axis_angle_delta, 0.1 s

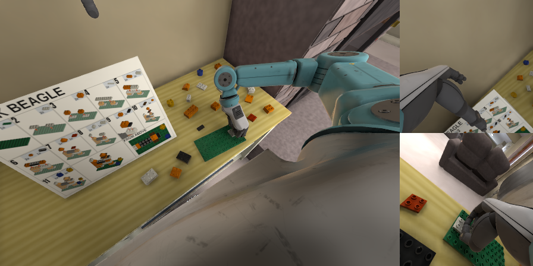R 326 -291 736, 0 0 -100, -100 5 0, 0, tips 17 41 106, 19 52 107, 6 43 72. L 542 -31 1128, 0 0 -100, -100 0 0, 96, tips 15 12 123, 21 -106 124, 4 -106 125. Base. Camera 178 -34 1216, 40 -25 -88, -53 -85 0

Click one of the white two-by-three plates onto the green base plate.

right position: -0.1 -0.1 -0.6; thumb: 0.2 1.2 -0.8; index: 0.2 -1.1 -0.7; middle: 0.0 0.0 -0.5
left position: 0.0 0.0 0.0
